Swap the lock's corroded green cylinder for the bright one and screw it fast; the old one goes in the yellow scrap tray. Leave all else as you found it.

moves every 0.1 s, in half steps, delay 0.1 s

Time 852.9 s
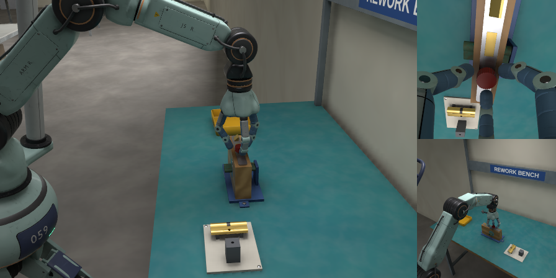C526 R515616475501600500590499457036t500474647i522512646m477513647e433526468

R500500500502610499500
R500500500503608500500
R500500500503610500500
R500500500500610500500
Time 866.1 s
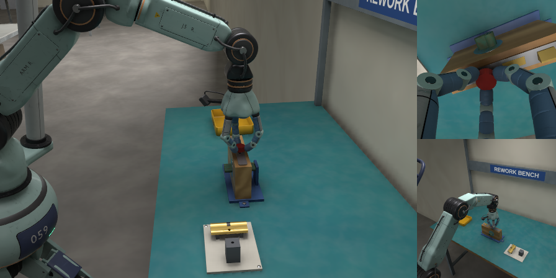C526 R515616475500600500567499575020t500481645i516508646m484509646e433526468

R502498499499388498500
R502498499500390500500
R502498499499390498500
R502498499499390498500
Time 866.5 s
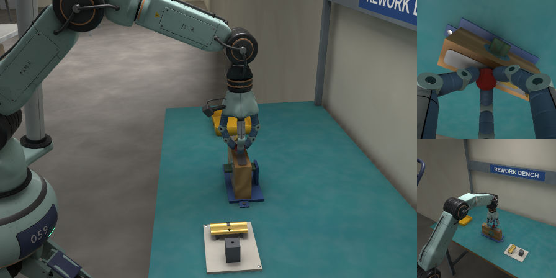C526 R515616475500600500489500599020t500482645i515509646m484509646e433527468

R502498499499390498500
R502498499497390500500
R502498499497390500500
R502498499500390500500
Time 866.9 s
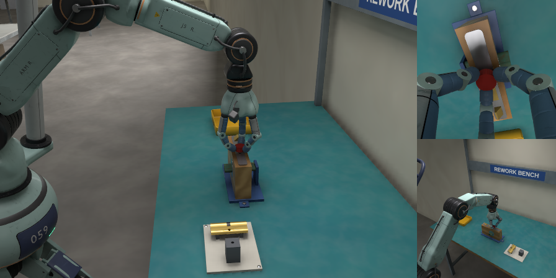C526 R515616475500600500419500559020t500482645i515509646m484509646e433526468

R502498499500414500500
R502498499499460498500
R500498500500490500500
hold
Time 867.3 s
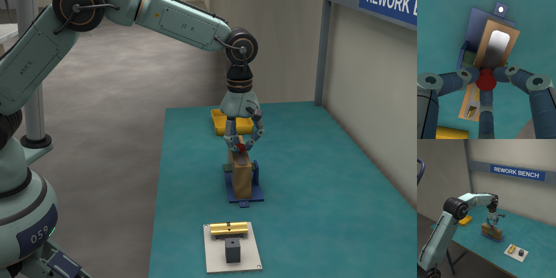C526 R515616475500600500401500514020t500482645i515509646m484509646e433526468

hold
Rt500506498i492495496m509495496
Rt500499500i499500500m501500500
Rt500498500i502501500m498501500
Rt500496500i503502500m497502500
Ri503501500
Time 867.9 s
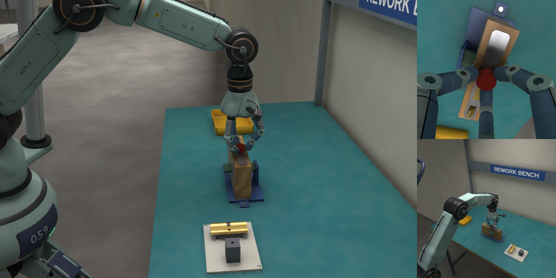C526 R515616475500600500401500514024t500480646i516510646m482510647e433526468

Rt500499500i502501500m498501500
Rt500499500i503502500m497502500
Rt500498501i503502500
R500500500500522500500t500497501
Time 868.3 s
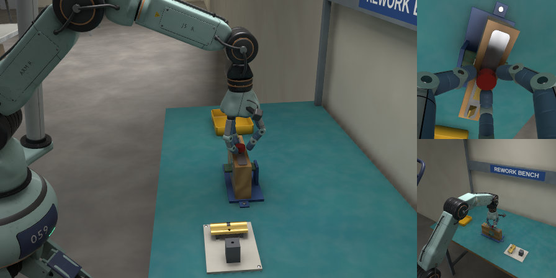C526 R515616475500600500401500514031t500477646i520512646m479512646e433526468

R500500500500564500500
R500500500500594500500i501500500
R500500500502604499500
R500500500502604499500
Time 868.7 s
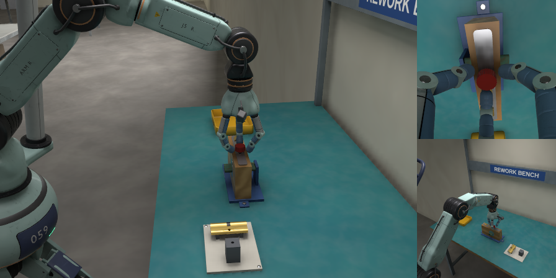C526 R515616475500600500420500560035t500475646i522513646m478513646e433526468

R500500500500604500500
R501500502501602502500
R501500502501604502500
R502500499500604500500
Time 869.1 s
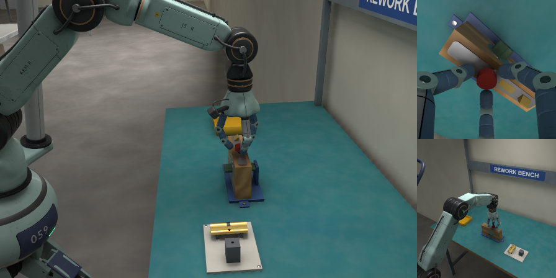C526 R516616475500600500486500599035t500475646i522513646m478513646e433526468

R500500500500604500500
R500500500502602499500
R500500500502604499500
R499500498501604502500
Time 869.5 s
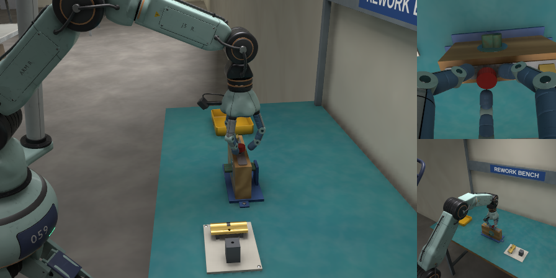C526 R516616475501600500560500580035t500475646i522513646m478513646e433526468

R500500500501604502500
R500502500500578500500
R500500500500538500500
hold
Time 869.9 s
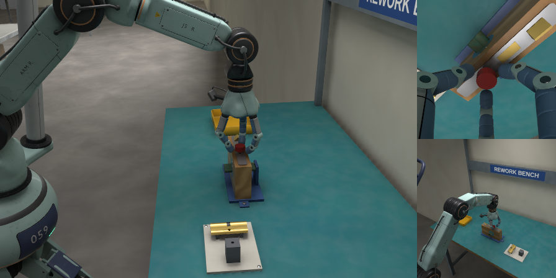C526 R515616475500600500596500528035t500475646i522513646m478513646e433527468

R500500500
hold
Rt500505500i497498500m504498500
hold
Rt500505500i497498500m504498500
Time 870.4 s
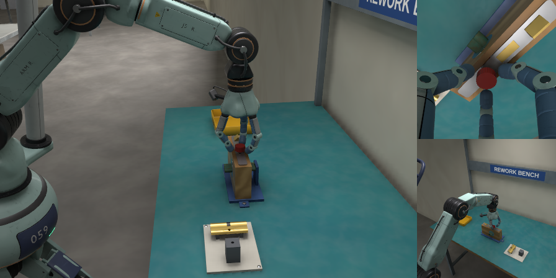C526 R516616475500600500596500526031t500477646i521512646m479512647e433527468

Rt500504500i496498500m504498500
Rm504498500
Rt500501500i500501500m501500500
Rt500510495i489494494m511493494
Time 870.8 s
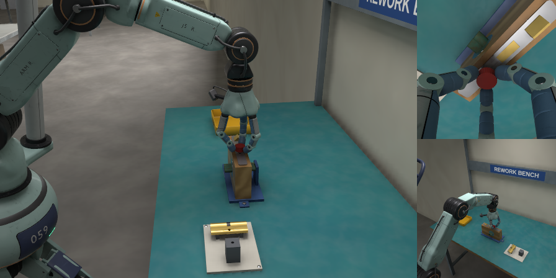C526 R515616475500600500596500527024t500480647i518510647m483510647e433527468

Rt500519490i478487486m522487486
R500500500500480500500t500517491i480488488m520488487
R500500500500442500500m519489488
R500498500500416500500t500517491i481487488
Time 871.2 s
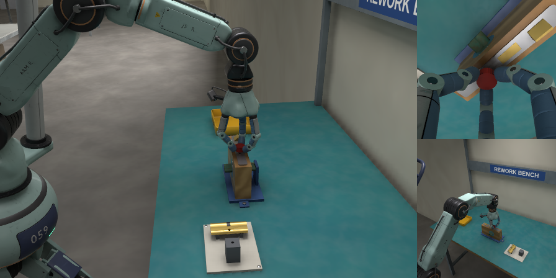C526 R515616475500600500593500538020t500482646i516510645m485508645e433527468

R500498500499410498500t500518490i479486486m521488486
R500498500499408498500t500521489i476485484m524486483
R500498500500408500500t500523487i474483481m527485480
R500498500500408500500t500524486i473482480m528484479
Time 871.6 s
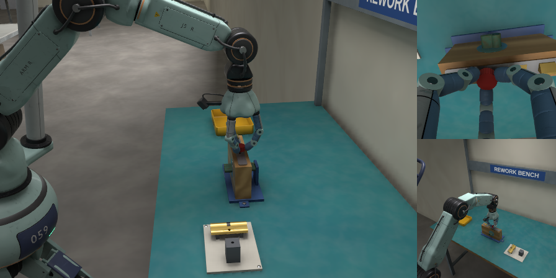C526 R516616475501600500548500588019t500483646i515510645m485508645e433526468

R500498500500408500500
R500498500497408500500
R500500500497408500500
R500500500500408500500
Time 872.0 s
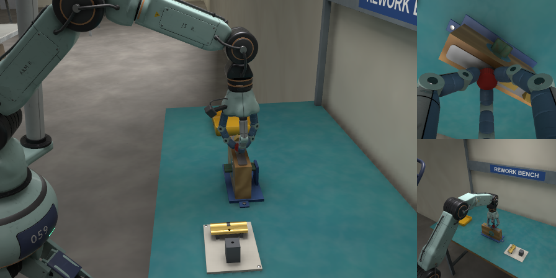C526 R516616475501600500480500598019t500483645i516510645m486508645e433526468

R499500498500408500500
R499498498500428500500
R500496500500466500500
R500494500
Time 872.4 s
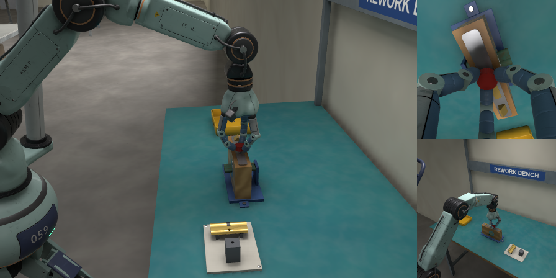C526 R516616475500600500430500572019t500483645i516510645m486508645e433526468

R500496500t500518490i479485486m522488486
Rt500516492i481486488m519489488
Ri481484487m518490489
hold
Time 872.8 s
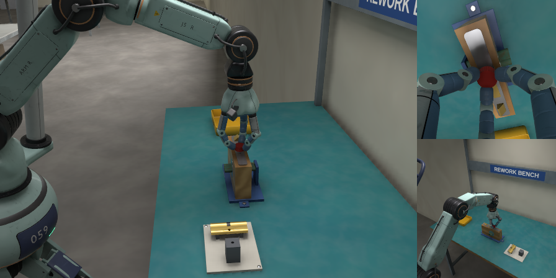C526 R516615475500600500430500571019t500482646i516510646m487508645e432526468

R500492500
R500476500
R500458500
R500442500
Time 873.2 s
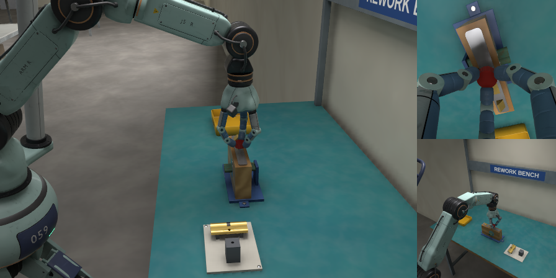C526 R516612475500600500430500571019t500482646i517509646m487508645e432526468

R499436498500504500500
R499440496500512500500t500518491m517490490
R498454484500522500500
R495472464500532500500
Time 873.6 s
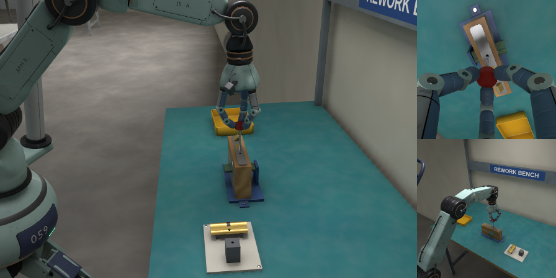C526 R515598474501600500435500576019t500482646i517509646m487508645e429523467

R494486449500536500500
R493496445500536500500
R492502443498538501500
R492504443498538501500
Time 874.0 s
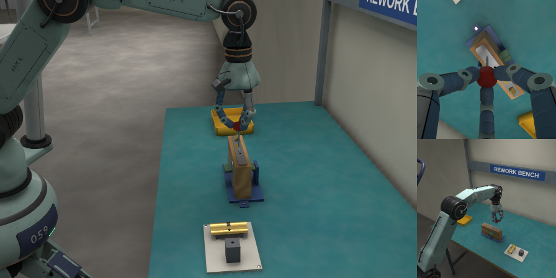C526 R514596463501600500457500590019t500482646i517509646m487508645e427521464

R493504442500536500500
R493504442500536500500
R493504442500538500500
R493502442500536500500m516489490
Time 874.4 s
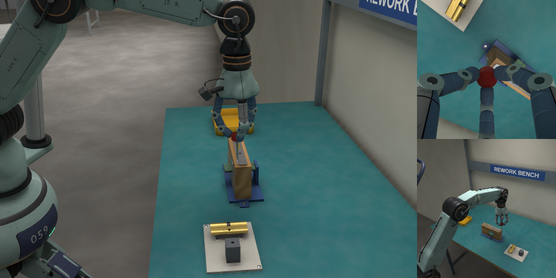C526 R512597451501600500484500599019t500482646i517509646m487508645e426521459

R492502443500536500500
R492502443500536500500
R493504442500538500500
R495504444500538500500
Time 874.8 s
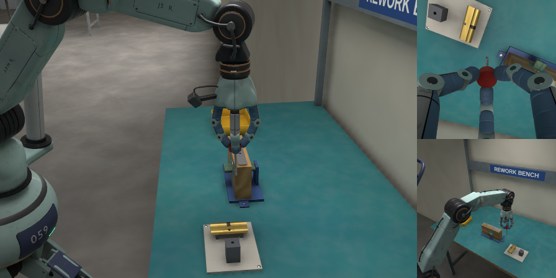C526 R511597438501600500512500599019t500482646i517509646m486508645e426521455

R493502442498536501500
R492502443498536501500
R492502443500536500500
R492502443500536500500
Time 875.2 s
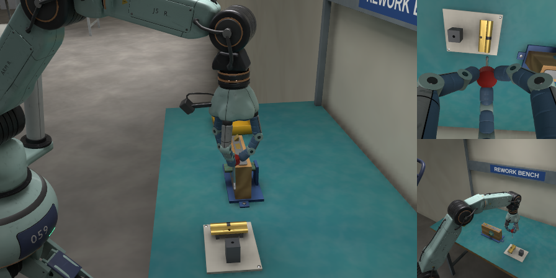C526 R509598426500600500539500592019t500482646i517509646m486508645e426523450

R493504442500538500500
R493508445500538500500
R494514449499536498500t501518491i480485486m515490491
R495526454499536498500
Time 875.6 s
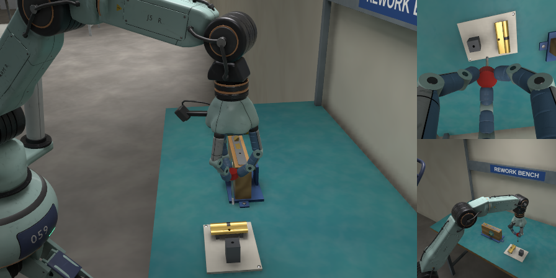C526 R507600412501600500566500575019t500482646i517509645m486508645e427525444

R497536467500532500500
R498538481500528500500
R500534493500520500500
R499528498500512500500
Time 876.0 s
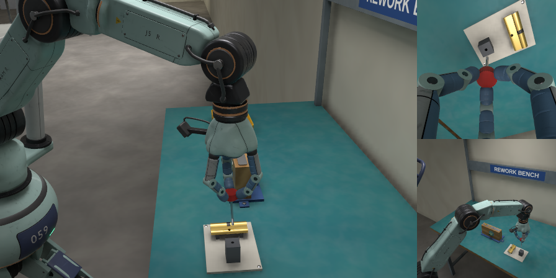C526 R507607407500600500580500559019t500482646i517509645m486508645e428527442

R500520500
Rt501519490
R501502502
hold
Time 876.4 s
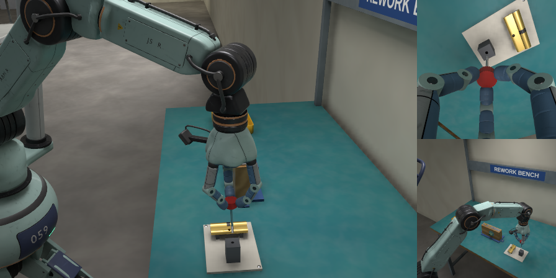C526 R507610407500600500582500557019t500482646i517509645m486508645e429528441

hold
R502510499500500503500
R502520496501500504500t501519490i479484485m514490492
R505524496501500504500
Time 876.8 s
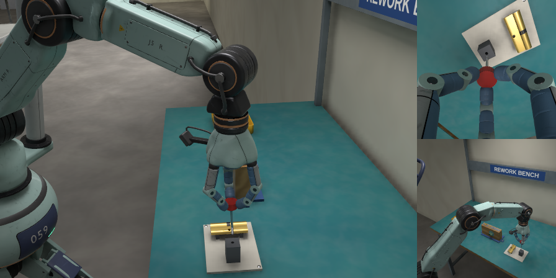C526 R507612407499600500582501558019t500482646i517509645m486508645e430530441

R503522498501500504500
R500516500
R500512500
R500510500t501520489i478484484m515489491
